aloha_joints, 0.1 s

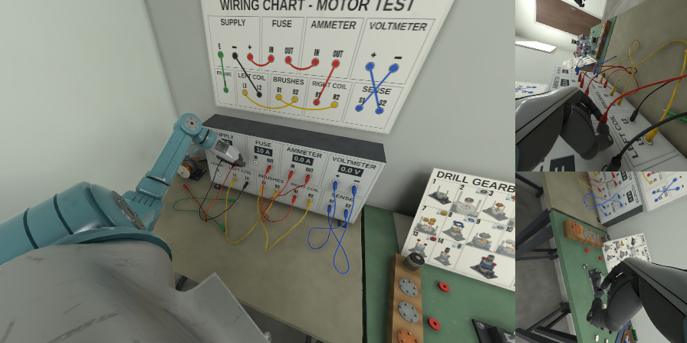R joints -8 30 25 129 52 -83 -52, 376 -371 163, 30 -26 -92, 66 75 0, 11, tips 18 28 106, 17 66 108, 6 43 74. L joints 11 43 31 86 75 -88 -98, 441 529 183, 49 19 -85, -37 93 0, 3, tips 18 -34 107, 18 -57 108, 6 -46 62. Torso joints 407. Base. Head 46 40. Camera 97 61 633, 53 55 -65, 72 -70 0
[0.192, 0.759, 0.538, 1.506, 1.301, -1.530, -1.715, 0.03, 0.018, -0.034, 0.107, 0.018, -0.057, 0.108, 0.006, -0.046, 0.062, -0.142, 0.516, 0.435, 2.258, 0.913, -1.446, -0.899, 0.12, 0.018, 0.028, 0.106, 0.017, 0.066, 0.108, 0.006, 0.043, 0.074, 0.407, 0.000, 0.000, 0.000, 0.798, 0.701]

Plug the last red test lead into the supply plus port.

[0.218, 0.767, 0.517, 1.475, 1.298, -1.525, -1.725, 0.00, 0.018, -0.038, 0.104, 0.019, -0.052, 0.105, 0.006, -0.046, 0.062, -0.142, 0.516, 0.436, 2.258, 0.913, -1.446, -0.899, 0.12, 0.018, 0.028, 0.107, 0.017, 0.066, 0.107, 0.006, 0.043, 0.073, 0.407, 0.000, 0.000, 0.000, 0.797, 0.702]
